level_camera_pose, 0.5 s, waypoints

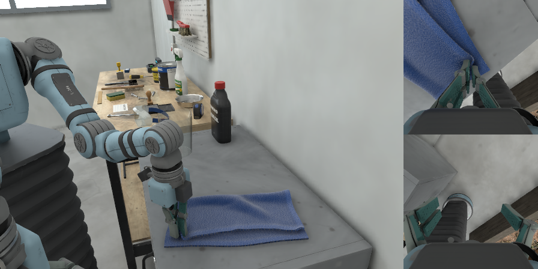R -211 345 201, 0 100 0, -49 0 -87, 120. L -82 467 527, 2 100 2, -55 3 -83, 3. Camera 1391, -2 41 91, 100 5 0
R447586300500600500451500413120 L480617382502600502445503417003

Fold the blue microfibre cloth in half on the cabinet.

L480615382500600504444503417000
